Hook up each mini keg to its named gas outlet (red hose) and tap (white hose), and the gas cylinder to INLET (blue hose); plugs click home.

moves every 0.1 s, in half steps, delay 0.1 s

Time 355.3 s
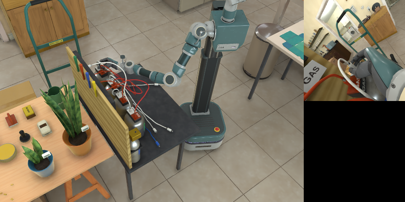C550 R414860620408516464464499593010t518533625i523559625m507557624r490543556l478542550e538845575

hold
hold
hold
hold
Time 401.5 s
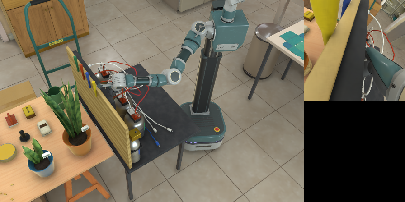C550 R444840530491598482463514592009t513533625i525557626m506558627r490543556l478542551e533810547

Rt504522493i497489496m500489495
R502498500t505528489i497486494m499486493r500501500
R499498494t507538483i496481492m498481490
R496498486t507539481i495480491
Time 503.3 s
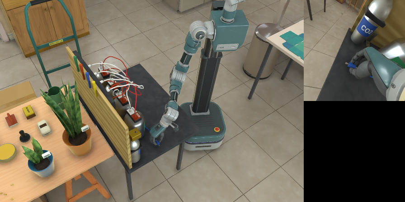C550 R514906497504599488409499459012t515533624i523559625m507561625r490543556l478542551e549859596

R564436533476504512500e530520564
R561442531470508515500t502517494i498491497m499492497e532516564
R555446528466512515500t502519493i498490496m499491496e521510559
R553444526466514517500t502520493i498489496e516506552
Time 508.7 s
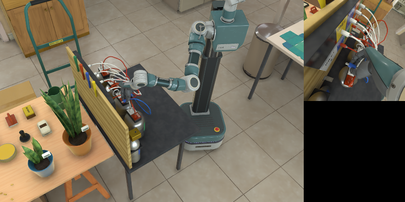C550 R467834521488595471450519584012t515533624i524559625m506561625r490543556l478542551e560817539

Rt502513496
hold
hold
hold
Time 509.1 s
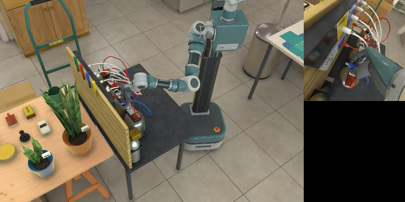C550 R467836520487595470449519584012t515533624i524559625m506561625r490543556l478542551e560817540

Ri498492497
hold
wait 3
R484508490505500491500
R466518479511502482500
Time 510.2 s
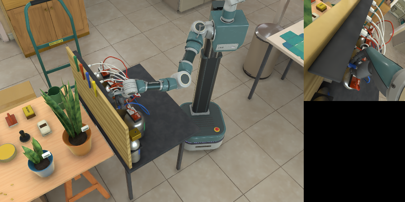C550 R459841515500598479452518586012t515533624i523559625m506560624r490543556l478542551e547809540

R491500493t502513496i499492497m499494497
R498498498
hold
hold
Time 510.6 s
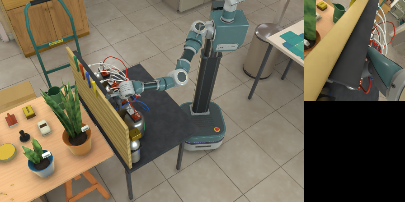C550 R457841513501598479452519586012t515533624i524559625m506560624r490543556l478542551e542806541

hold
hold
R503500504
hold
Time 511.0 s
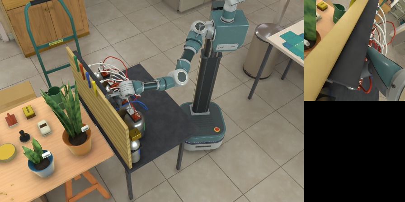C550 R457841514500598479452519586012t515533624i524559625m506560624r490543556l478542551e542806541

hold
hold
R498498500
R493496495
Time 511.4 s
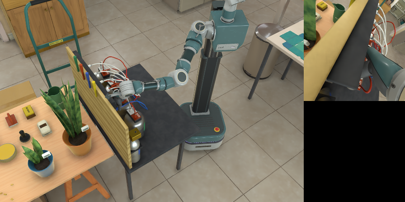C550 R457841513501598479452519586012t515533624i524559625m506560624r490543556l478542551e542806541

R489496496
R491496497
R494496499t503515495
Rt504517494i498491497m500493497
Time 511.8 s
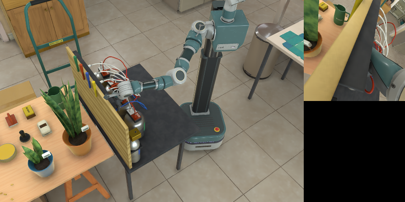C550 R455841512501598479452519586012t513533624i523559625m506560624r490543556l478542551e539804541

Rt506519494i498490497m500491497
Rt506520493i498490496m500491496
hold
Rt507520493
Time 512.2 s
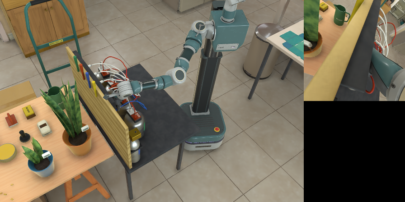C550 R455841512501598479452519586011t513533624i523558625m506560624r490543556l478542551e539804542

hold
R500498498
R499498496
R498502498
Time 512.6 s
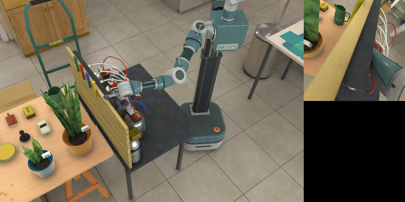C550 R455840512501598479452519586011t513533624i522559625m506560624r490543556l478542551e538803542

R496504501
R499500508t500510496i500495499m500497500
R502492510t498489504i502506503m500507505r500499502l501499502
R505490505t498494504i501501502m500503504r500497511l501498509
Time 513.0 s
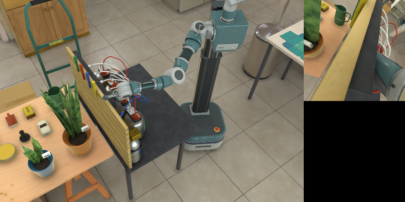C550 R453841512500598479452519586000t516544621i523555624m506554623r490543556l478541551e538804542

R506492501t499497503i501498501m500500503r500497510l501498508
R506498501t500503501i500495500m500496501
Rt500505500i500495500m500495500
R505500503t500505498i499497499m500497498
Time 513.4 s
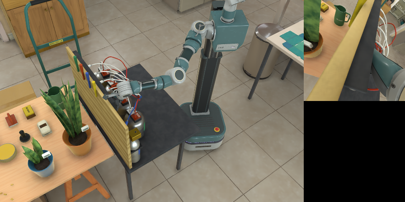C550 R454840512500598479452519586000t515541625i524553626m506553626r490540566l479539559e538803542

Rt501513495i498493497m500494497r500500498l500500498
Rt502521491i497490495m499491495r500500497
Rt501511496i499494498m500495498r500500497l501500497
Rt501502500i500498500m500499500r500500497
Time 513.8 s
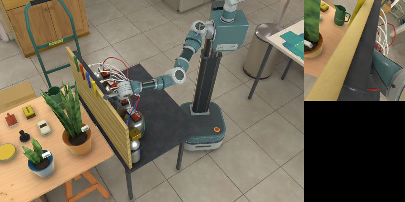C550 R454840512500598479452519586000t515545623i523551625m506551624r490540563l479539557e539804542

R502498498i500499500m500500501r500500497l501501498
R498498490t500502499l500500498
R498496486t500503499i500498499m500499499r499501498l500501498
R498494488t500504499l500501499
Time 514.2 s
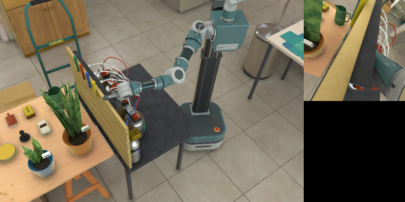C550 R454841510500598479452519586000t515543624i524552626m506552625r490540561l479540555e538803542

R499496494r500501500
R498500500t501511496i498494498m500495498l500500501
R497500507t503523489i496487495m499489494
R498500514t505532482i495483492m499484491r500501498l500500499
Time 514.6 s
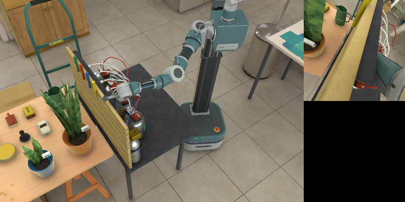C550 R453840509500598479452519586000t515545623i523551625m506551625r490541560l479541555e536801542

R500500514l500501498
R503498510r500501497
Rt504525485i494487493m500488492l500501498
Ri494488494m500490494r499501498
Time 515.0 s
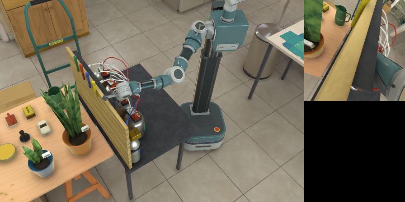C550 R453841511500598479452519586000t516557619i525546623m505542619r490542557l478542552e537802542

Rt503517489m500495497
R507494507t502511493i495494497m500499499r499500500
R518490511t500493501i498505500m501511503r500500503l501498503
R526490512500494502500t500477505i500519503m501519505r500498508l501498506
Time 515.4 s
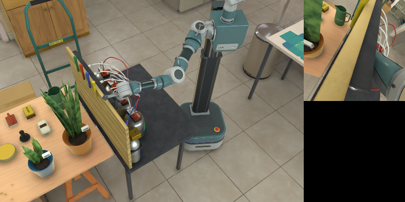C550 R454840512500598479452519586000t515557618i523548624m505542618r490542557l478541552e539803541

R529490508503490504500t500471507i501516502r500499505l500499504
R529492504505486505500t499471507i502515503l500500502
R528492498505482505500t498471507i503516504m500518509r500500502l500500502
R527494494505480505500i503516505
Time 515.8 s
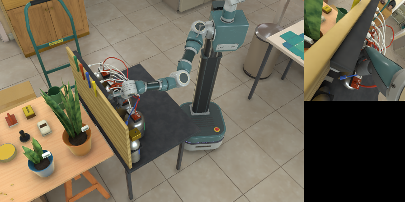C550 R459839512499598481445516582000t515555616i523550622m505543615r490541562l478540557e544807540

R527494494505478505500t498472507i504517506r500500502
R527494494507476507500t497473507m499518510r500500502l501500501
R527494492507476507500t498491501i500503501m500510503
R529494492505478507500i499500499r500499501l501499501
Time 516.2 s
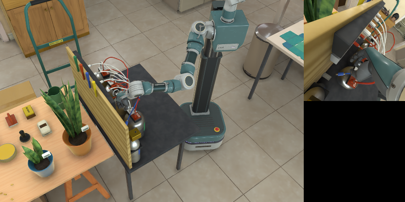C550 R465838510498599485430509571022t513528622i527567628m504562625r490541566l479540559e553814540

R529494494505478507500t501500501i498500499
R529494492505478507500i499500499m501501500
R527494492505478507500
R519496495505484503500i499500500
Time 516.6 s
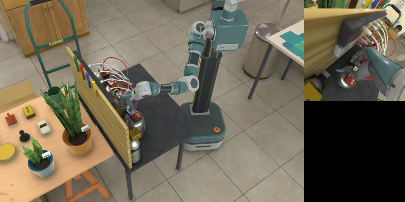C550 R470837508495599488420503559024t514527623i525566626m506566626r490540566l479539560e560819540

R510498500502492502500
Rt501501501i499499499
hold
hold
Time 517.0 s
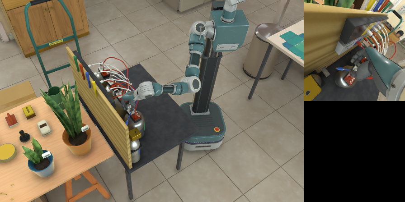C550 R471837508494599489417501556022t515528624i524565625m506566626r490540566l479539560e561820541

hold
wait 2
R502510498512494502500
R501524492525490506500
R500532490533486507500
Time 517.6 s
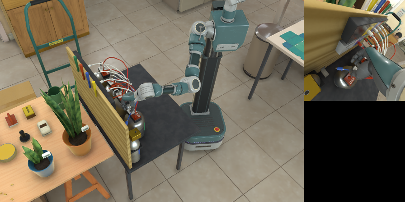C550 R471839507493600498415495553022t515528624i524565625m506566626r490540566l479539560e560821541

R500532490533486507500
R503532491531486505500
R503532491527488506500
R501534494523490507500
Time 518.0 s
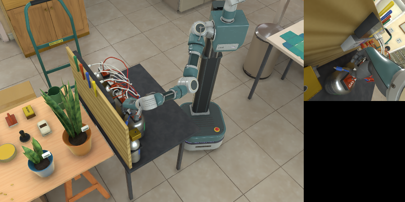C550 R471845506489598517412482543022t515528624i524565625m506566626r490540566l479539560e559823543

R499536494519492505500
R499540496512494502500
R498542498508496501500
R498544498
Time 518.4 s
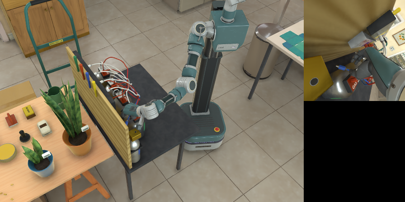C550 R470855504484594529410474535022t515528624i524565625m506566626r490540566l479539560e556825545

R498540498
R500524500
hold
R503498504
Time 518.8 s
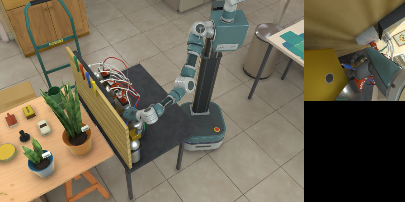C550 R470860504484594530410474535022t515528624i524565625m506566626r490540566l479539560e554825546

hold
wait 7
R493514507502500500500
R485528510504502499500
R489530510
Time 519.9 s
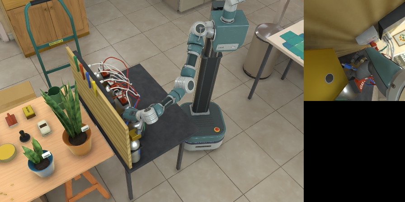C550 R469862504484594531410474535022t515528624i524565625m506566626r490540566l479539560e552825546

R497522505
hold
hold
hold
